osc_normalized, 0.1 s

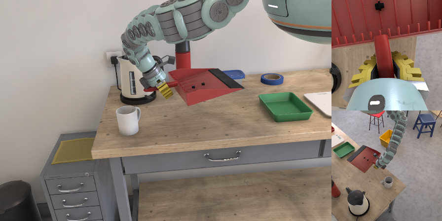R 404 -319 152, -48 -10 -87, -19 98 0, 0. Camera 436 722 593, -2 -90 -44, -100 5 -7

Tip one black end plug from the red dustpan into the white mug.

[0.121, 0.075, 0.041, -0.003, -0.011, 0.069, 1.00]
